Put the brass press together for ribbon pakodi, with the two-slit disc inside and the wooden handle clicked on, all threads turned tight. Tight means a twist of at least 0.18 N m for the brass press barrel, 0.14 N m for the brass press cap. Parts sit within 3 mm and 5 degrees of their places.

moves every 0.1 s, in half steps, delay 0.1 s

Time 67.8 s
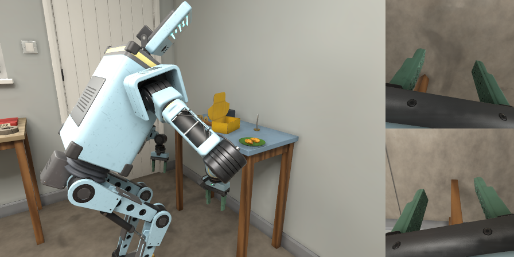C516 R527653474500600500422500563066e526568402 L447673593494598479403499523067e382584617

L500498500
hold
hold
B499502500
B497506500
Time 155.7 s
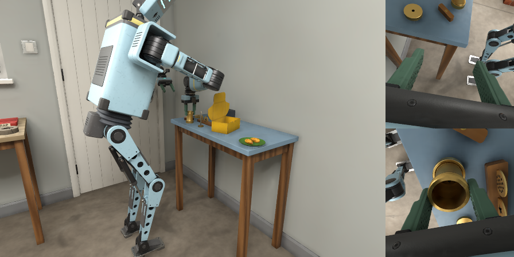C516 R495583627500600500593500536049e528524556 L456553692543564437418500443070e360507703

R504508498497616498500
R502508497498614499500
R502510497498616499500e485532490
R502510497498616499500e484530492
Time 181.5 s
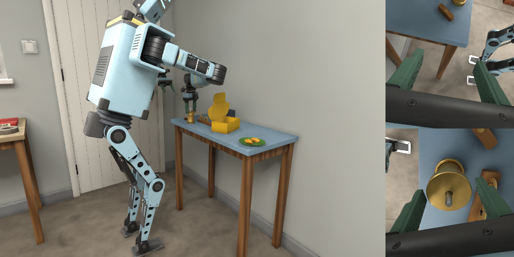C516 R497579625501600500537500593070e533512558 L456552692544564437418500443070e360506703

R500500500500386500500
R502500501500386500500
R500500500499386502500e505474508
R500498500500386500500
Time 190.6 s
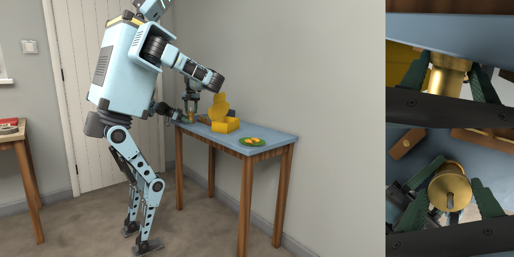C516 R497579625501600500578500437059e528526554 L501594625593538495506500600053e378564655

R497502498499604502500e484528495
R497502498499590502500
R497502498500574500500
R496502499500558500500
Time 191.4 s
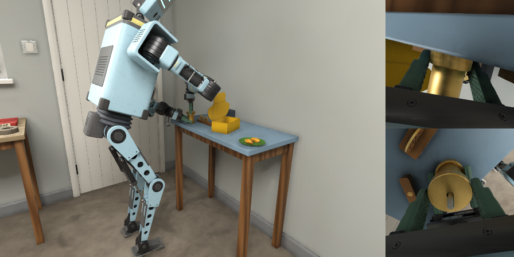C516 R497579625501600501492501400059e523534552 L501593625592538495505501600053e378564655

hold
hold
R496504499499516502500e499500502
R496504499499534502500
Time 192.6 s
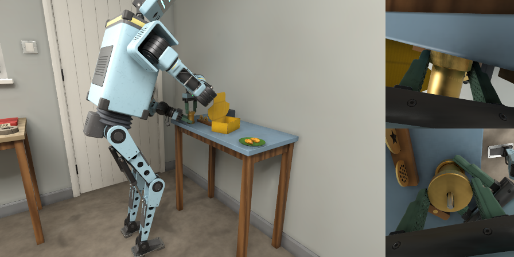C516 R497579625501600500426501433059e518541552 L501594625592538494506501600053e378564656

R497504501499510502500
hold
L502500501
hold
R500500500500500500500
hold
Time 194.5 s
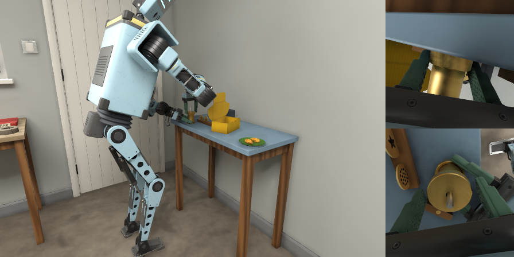C516 R497579625501600501425501434070e518541552 L501594625592538495505500600053e379564655

R499502502500426500500
R502500501500402500500
R500500500499390502500e530462505
R500500500499386502500
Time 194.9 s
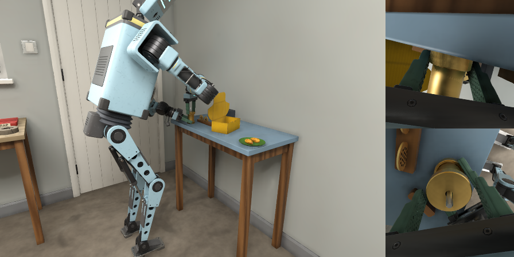C516 R497579625501600500476500403070e522535553 L501594625592538495505500600053e379564655

R502498501502386501500
R499498502501386503500
R500500500499386502500e519464508
R502500501500388500500
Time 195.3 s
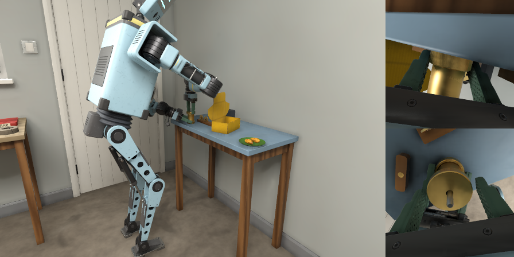C516 R497579625500600500560500420070e527527554 L501594625592538495505500600053e379564655

R502500501500406500500
R500500500499430502460
R499498502500460500460
R500500500500486500460
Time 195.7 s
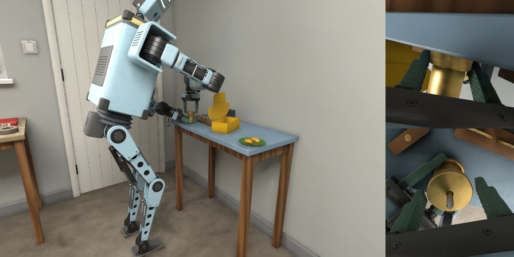C516 R497579625500600500595500467062e529524555 L501594625592538495505500600053e379564655

R498500499500498500490
R498500499500500500490
R500500500500500500490
hold
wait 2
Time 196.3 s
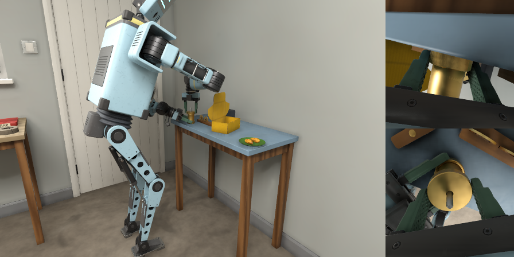C516 R497579625501600500596499473058e529523555 L501594625592538495505500600053e378564655

hold
R498500499500532500500
R498500499500562500500e495512497
R500500500500560500500
R499500502500544500500
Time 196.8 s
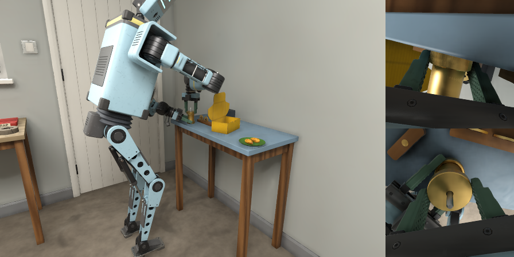C516 R497579625500600500584500446058e528525554 L501594625592538492508500600053e379564657

R502500501500530500500
hold
R503500499
L500500500500496500500
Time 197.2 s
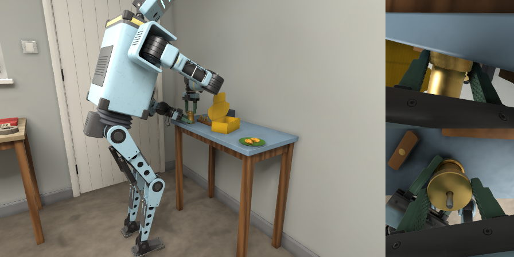C516 R497579625500600500577500437058e528526554 L501594625592538493507500600053e379564657

R500500500500504500513 L500500500500496500522
hold
hold
R500500500
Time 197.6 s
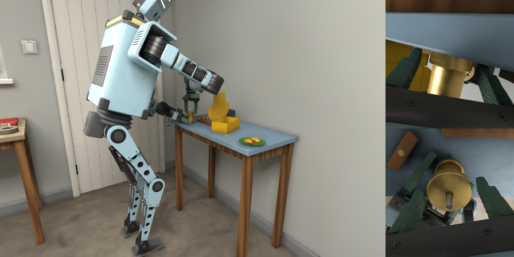C516 R497579625500600500576500435071e528526554 L501594625592538494506500600075e379564656

L499500502
R500494500 L494498501
R501482498 L486496500
R503454488 L473492501
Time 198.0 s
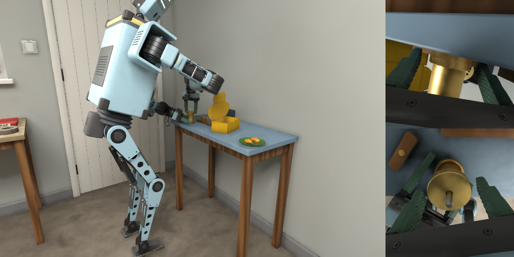C516 R497578625500600500576500435071e528526554 L500593625592538495505500600075e378564655

R504428472 L458486502501500503500
R510422440 L441474495501500510500
R518430409e545458427 L427462491500500522488
R523442391500500500500e547454406 L422452502502500537500
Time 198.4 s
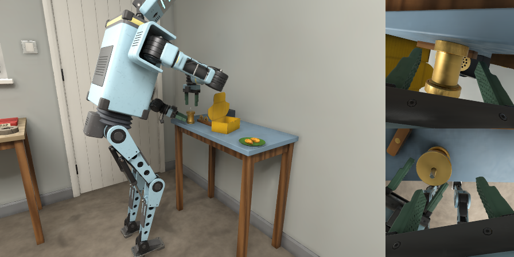C516 R499562612500600500576500435071e535519544 L487588625589545495505500600075e369560662

R524450387e539454396 L426448521503502550472
R522462393e528462399 L471466552503504554500
R520472403e516470403 L520488580503502554491
R516490427 L549508587502502552500e610478550
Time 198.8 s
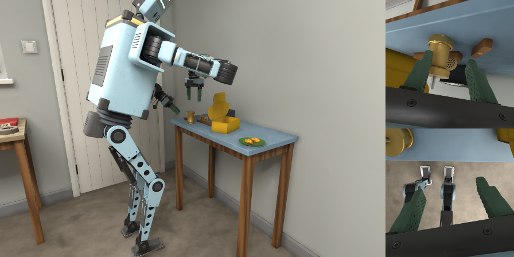C516 R503554591501600501576500435071e540512527 L479580633569572496507500600041e374554674

R511504454 L557520578502502549500
R504508476 L544524553500502536500
L526522529500502522500
L510516514500500512500
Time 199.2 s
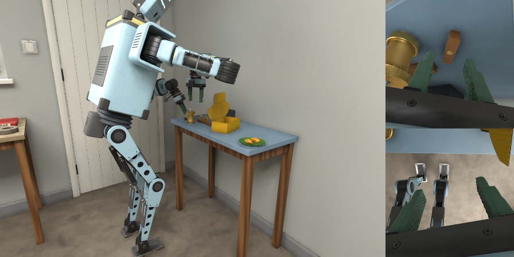C516 R505554582500600500576500435071e540510514 L490585647542591496508500600040e398549682

hold
hold
L504504498
L508512495
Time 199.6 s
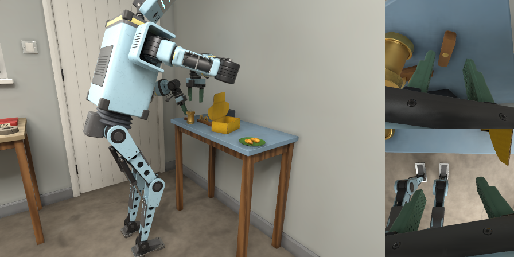C516 R505554582500600500576500435071e540510514 L491586648540591496508501600040e399549682

L513522494503502499500
L517530492
L519530493
L514528497
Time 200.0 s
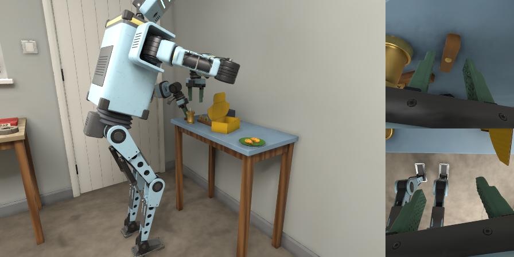C516 R505554582500600500576500435071e540510514 L494592646541591497509499600040e402551679

L508520498
L506512499
L503506499
hold
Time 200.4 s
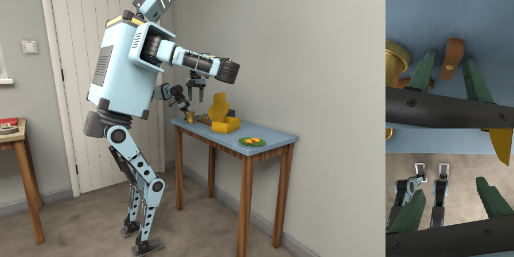C516 R505554582500600500576500435071e540510514 L496595646541591497509499600040e403552678

hold
L499500502500500500460
hold
hold
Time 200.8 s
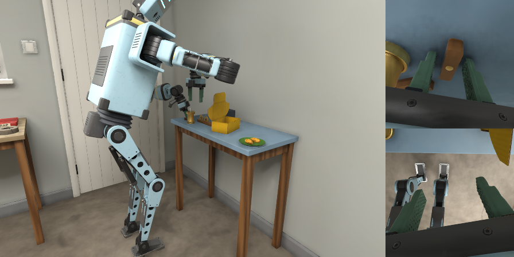C516 R505554582500600500576500435071e540510514 L496595646541591497509499600031e403552678

hold
hold
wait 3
L500490500
L501476498
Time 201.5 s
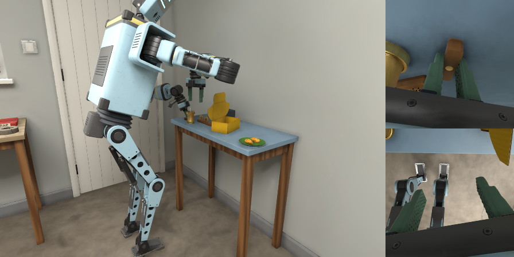C516 R505554582500600500576500435071e540510514 L495595646541591497509499600017e403552678

L502444494e513494506
L500414486e523490508
L495400463e537490502
L492398442e551488495
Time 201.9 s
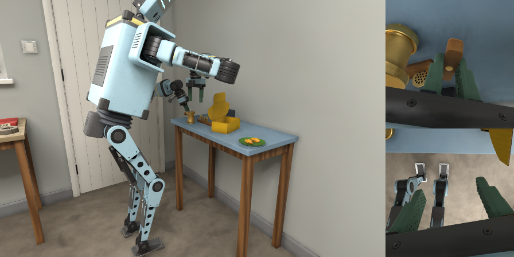C516 R505554582500600500576500435071e540510514 L495581644541591497509499600017e408550679

L489416426e562482497
L488438423e561486490
L490472441
L494498465
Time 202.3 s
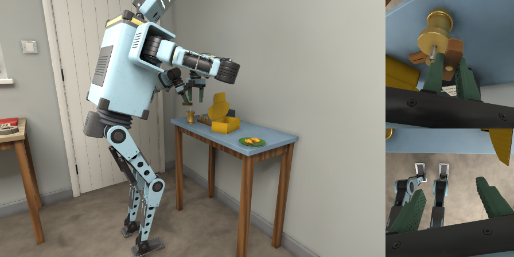C516 R505554582500600500576500435071e540510514 L492564628541591497509499600017e419547677

L498506484
hold
L500500500
hold
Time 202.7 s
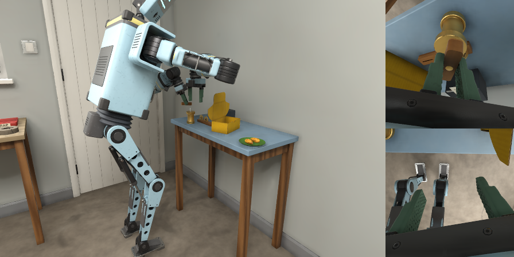C516 R505554582500600500576500435071e540510514 L492565625541591497509500600017e420548675

hold
L504502501
L512504500
L522508500
L528510501
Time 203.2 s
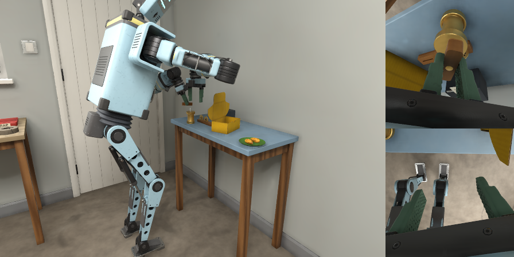C516 R505554582500600500576500435071e540510514 L494566625541591497509500600017e421548675

L525514502
L519518500
L510520499
L503520499
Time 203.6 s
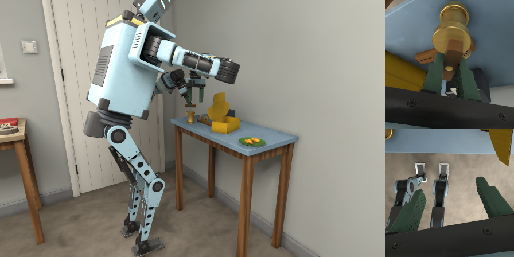C516 R505554582500600500576500435071e540510514 L499570625541591497509500600017e422548674

L500518500
L500514500
L500510500
L499510502
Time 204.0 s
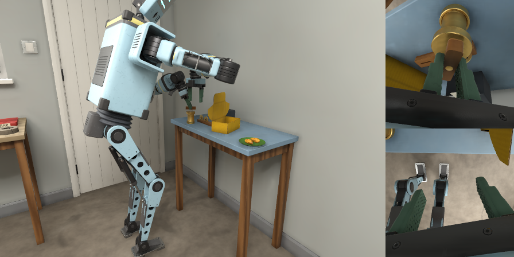C516 R504553582500600500576500435071e540510514 L499572625541591497509500600017e421549674

hold
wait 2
L499512502
L499516502
L499518502
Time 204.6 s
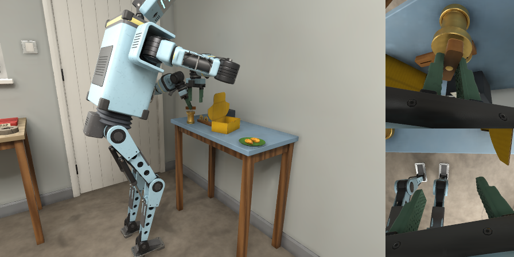C516 R504554582500600500576500435071e540510514 L499572625541591497509500600017e421549674

L501520503
L501524503
hold
L501526503
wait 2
L501516503
L501508503501500503517
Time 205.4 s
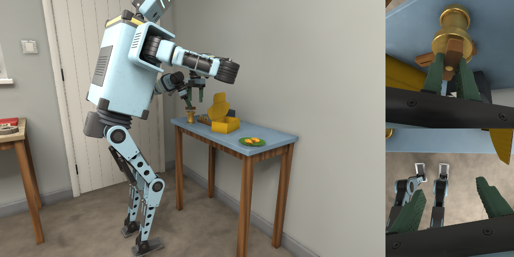C516 R504554582500600500576500435071e540510514 L499572625542591497509500600017e421549674

L501506503
hold
hold
L498498499
